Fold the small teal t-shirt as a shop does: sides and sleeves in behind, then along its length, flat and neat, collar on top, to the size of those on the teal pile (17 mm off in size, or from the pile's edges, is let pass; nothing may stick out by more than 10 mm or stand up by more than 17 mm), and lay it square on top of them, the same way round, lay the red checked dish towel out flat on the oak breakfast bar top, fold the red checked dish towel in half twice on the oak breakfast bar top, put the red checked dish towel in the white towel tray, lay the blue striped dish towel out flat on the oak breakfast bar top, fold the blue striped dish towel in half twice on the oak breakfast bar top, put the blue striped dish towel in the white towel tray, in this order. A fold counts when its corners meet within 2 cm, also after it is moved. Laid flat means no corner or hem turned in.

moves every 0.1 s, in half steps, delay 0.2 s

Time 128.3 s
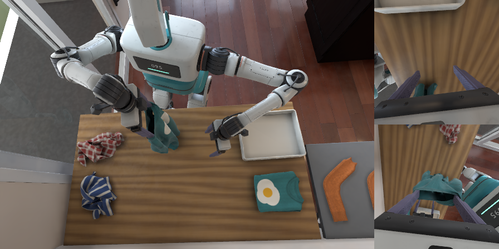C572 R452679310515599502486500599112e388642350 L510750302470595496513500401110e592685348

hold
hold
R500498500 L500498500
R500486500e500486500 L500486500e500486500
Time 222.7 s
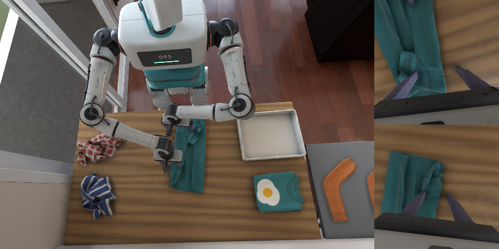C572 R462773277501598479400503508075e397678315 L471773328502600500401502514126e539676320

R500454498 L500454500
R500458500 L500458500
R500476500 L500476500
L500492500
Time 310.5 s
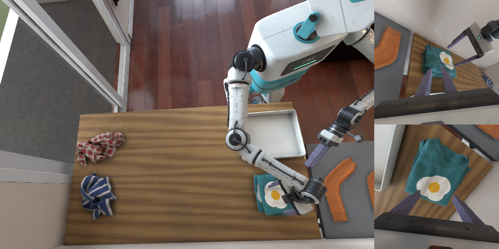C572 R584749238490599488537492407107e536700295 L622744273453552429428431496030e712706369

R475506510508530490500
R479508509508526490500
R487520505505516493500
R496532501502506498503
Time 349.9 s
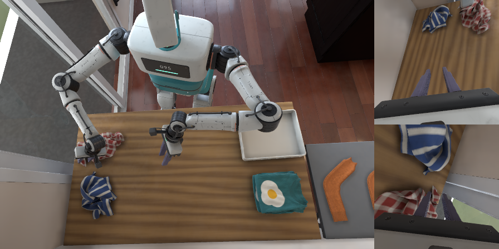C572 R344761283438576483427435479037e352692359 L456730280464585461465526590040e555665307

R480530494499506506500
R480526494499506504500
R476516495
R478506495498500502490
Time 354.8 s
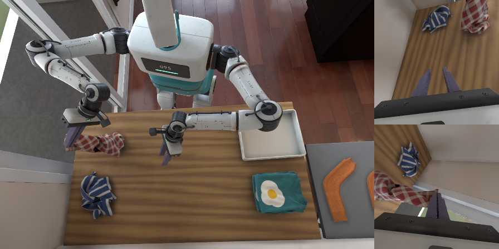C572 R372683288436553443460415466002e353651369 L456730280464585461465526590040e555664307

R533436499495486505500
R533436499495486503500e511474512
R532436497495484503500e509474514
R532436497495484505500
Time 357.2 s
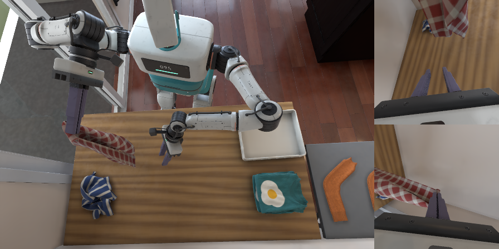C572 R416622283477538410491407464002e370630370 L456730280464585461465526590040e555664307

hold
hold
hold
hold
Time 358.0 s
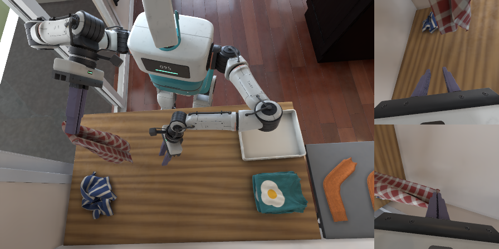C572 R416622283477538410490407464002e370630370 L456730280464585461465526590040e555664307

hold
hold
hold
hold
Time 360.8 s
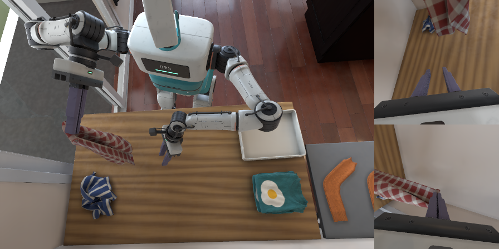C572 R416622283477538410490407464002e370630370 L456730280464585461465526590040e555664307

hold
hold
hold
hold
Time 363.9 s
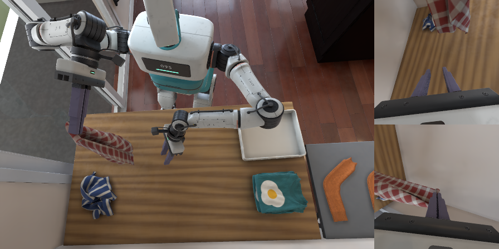C572 R422623284481538409492407463002e374630370 L463730283466585460461526588040e563664319

R500498502 B456498560
L500500502 B461498553
B470498541
B482499525
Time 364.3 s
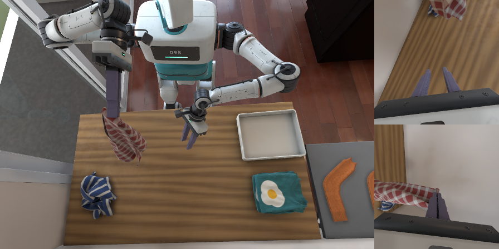C572 R446622295495538407498407463002e383630371 L486730300472585455447526581040e577664347

R497504495 L497502495
R497504495 L497504495
hold
hold
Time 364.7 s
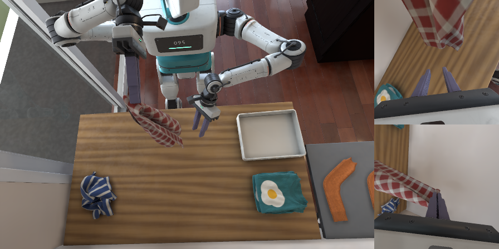C572 R457622303503537407501407463002e387630372 L496729311476585452441526576040e583664365

hold
hold
hold
hold
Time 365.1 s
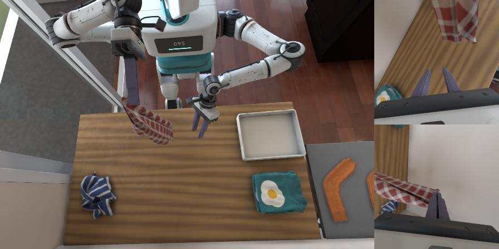C572 R456622302503537407501407463002e387630372 L496730310476585452441526576040e583664364

hold
hold
hold
hold
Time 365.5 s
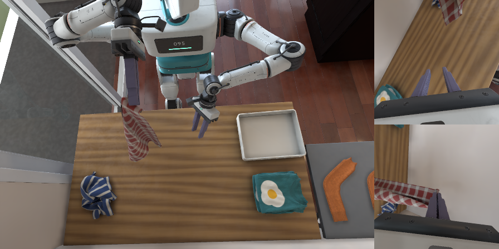C572 R456622302503538407501407462002e387630372 L496730310476585453441526576040e583664364

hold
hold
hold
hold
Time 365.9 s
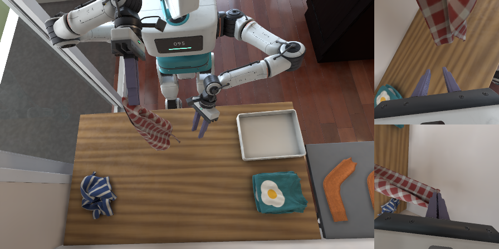C572 R456622302503538407501407462002e387630372 L496730310476585453441526576040e583664364

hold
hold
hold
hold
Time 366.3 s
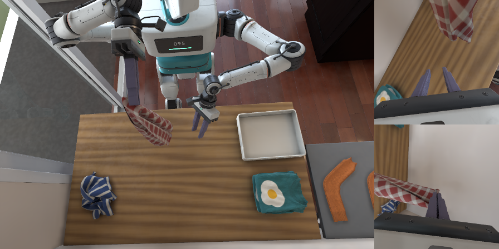C572 R456622302503538407501407462002e387630372 L496730310476585453441526576040e583664364

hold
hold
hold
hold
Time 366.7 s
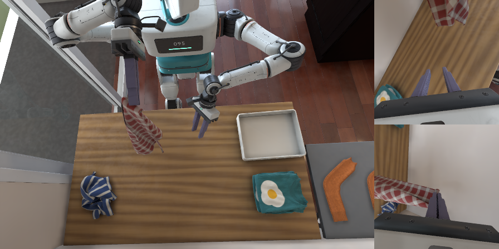C572 R456622302503538407501407462002e387630372 L496730310476585453441526576040e583664364

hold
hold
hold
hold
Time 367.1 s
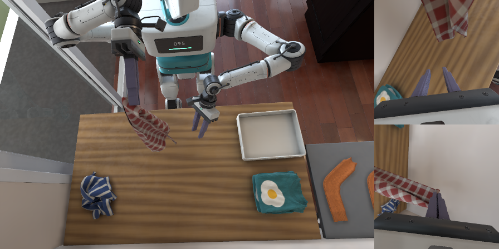C572 R456622302503538407501407462002e387630372 L496730310476585453441526576040e583664364

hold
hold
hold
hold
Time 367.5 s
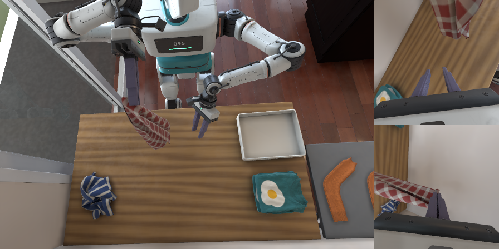C572 R456622302503538407501407462002e387630372 L496730310476585453441526576040e583664364

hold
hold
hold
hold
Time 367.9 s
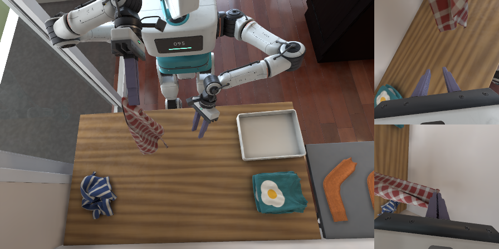C572 R456622302503538407501407462002e387630372 L496730310476585453441526576040e583664364

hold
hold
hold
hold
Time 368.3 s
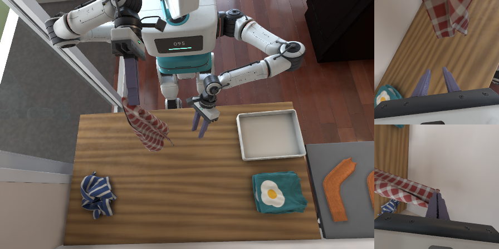C572 R456622302503538407501407462002e387630372 L496730310476585453441526576040e583664364

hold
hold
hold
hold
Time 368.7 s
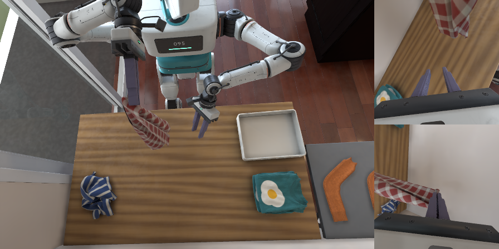C572 R456622302503538407501407462002e387630372 L496730310476585453441526576040e583664364

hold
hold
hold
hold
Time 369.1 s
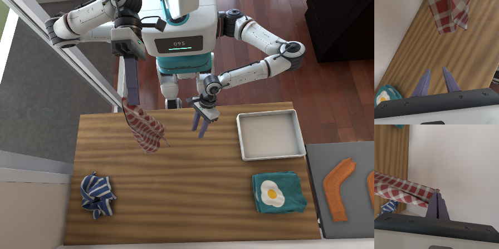C572 R456622302503538407501407462002e387630372 L496730310476585453441526576040e583664364

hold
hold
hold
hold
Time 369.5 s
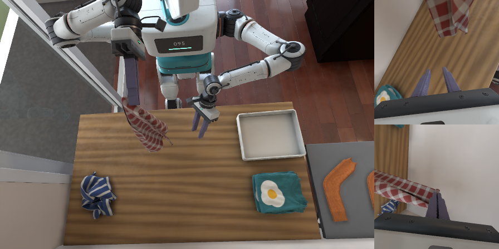C572 R456622302503538407501407462002e387630372 L496730310476585453441526576040e583664364

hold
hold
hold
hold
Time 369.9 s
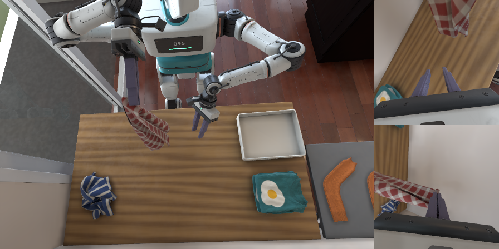C572 R456622302503538407501407462002e387630372 L496730310476585453441526576040e583664364

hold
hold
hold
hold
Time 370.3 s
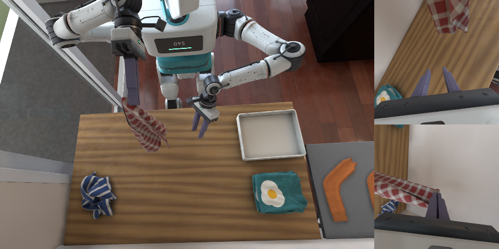C572 R456622302503538407501407462002e387630372 L496730310476585453441526576040e583664364

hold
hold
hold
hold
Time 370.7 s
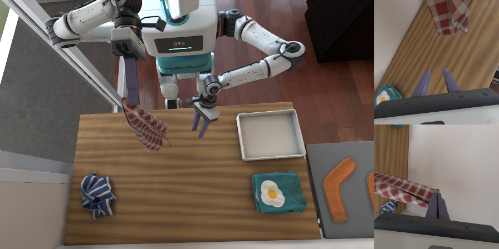C572 R456622302503538407501407462002e387630372 L496730310476585453441526576040e583664364

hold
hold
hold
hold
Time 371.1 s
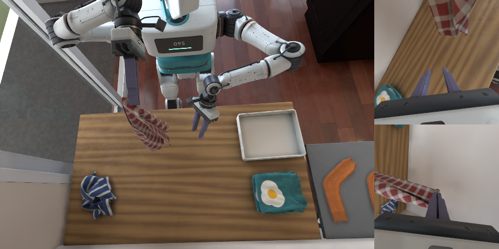C572 R456622302503538407501407462002e387630372 L496730310476585453441526576040e583664364

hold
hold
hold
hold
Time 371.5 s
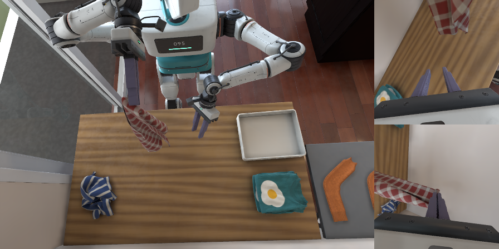C572 R456622302503538407501407462002e387630372 L496730310476585453441526576040e583664364

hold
L498498500489510498500
L498496500480520494500
L498498500476522495500
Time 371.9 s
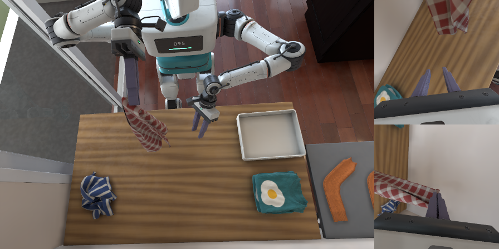C572 R456622302503538407501407462002e387630372 L496730310476584452442527577040e584664365

L496498499476522495500
L496496501476522495500
L496496501476524495500
L498496500476522495500
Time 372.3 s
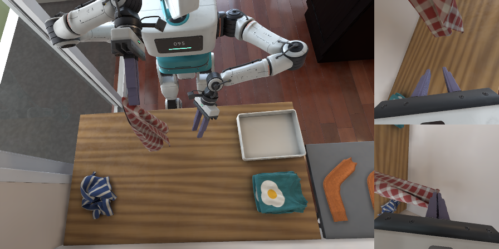C572 R456622302503538407501407462002e387630372 L495729310471577443455541579040e587666366

L498496498476522495500
L496496501476522495500
L496496501476522495500
L496496501476522493500
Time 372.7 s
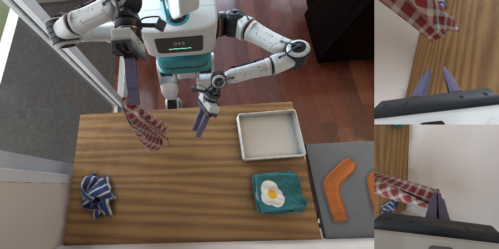C572 R456622302503538407501407462002e387630372 L494728310463567435470557576040e591669370

L496496501476524493500e521514520
L498496498476524495500
L498496498477522497500
L498498500476522495500
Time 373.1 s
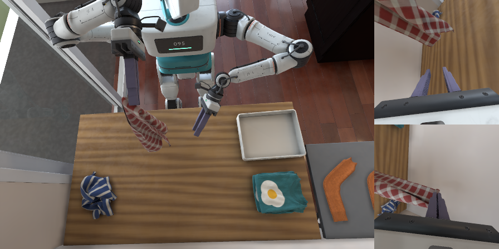C572 R456623302503538407501407462002e387631372 L493727310453555431488574567040e597674375

L496496501476522495500
L496496501476522495500
L498496498476522495500
L498496498476522495500
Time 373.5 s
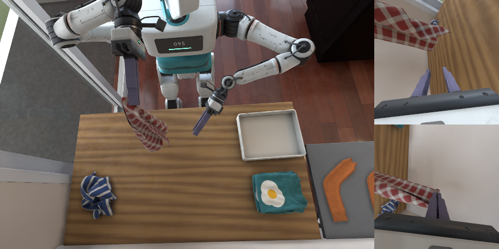C572 R456622302503538407501407462002e387630372 L493727310444545431500584555040e600678378

L498496500476522495500
L496496501476522495500
L496496501476522495500
L498496498476522495500
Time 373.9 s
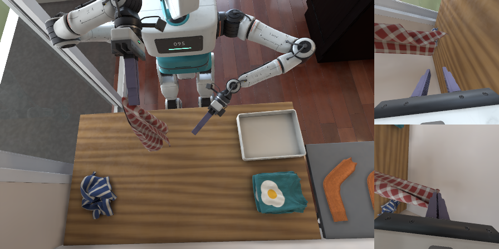C572 R456622302503538407501407462002e387630372 L492726310433534434513593535040e604683384

L498496500479522497500
L498498500487514497500
L500500500496504499500
hold
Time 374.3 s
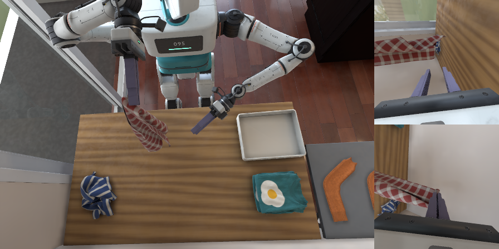C572 R456622302503538407501407462002e387630372 L491725310424526441520596517040e606688386

hold
R500500500500492500500 L500500498512502506500
R500500500500484500500 L497500497521504510500
R498500500500482500500 L495500497523504511500
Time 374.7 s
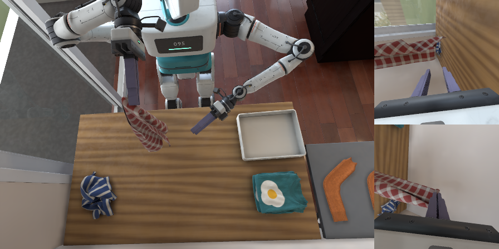C572 R456622302503538407501407462002e387630372 L491725310423526442521597516040e606688386

R500500500500482500500 L497502497525506513500
R502500500500480500500 L497502497525506513500
R502500500500480500500 L497502497523504513500
R498500498500482500500 L497502497523504511500
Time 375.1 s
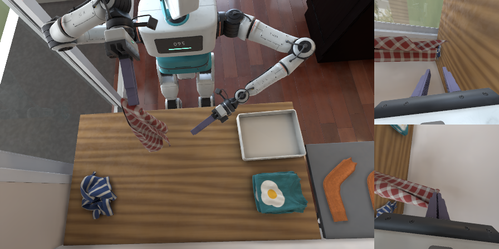C572 R456623302517537409507407463002e380636372 L491725309418529450512593534040e604683384

R500498500500482500500 L497502497525506511500
R500500500500482500500 L497502497525506511500
R500500500500482500500 L497504497523506513500
R500500500500482500500 L498502498523504513500
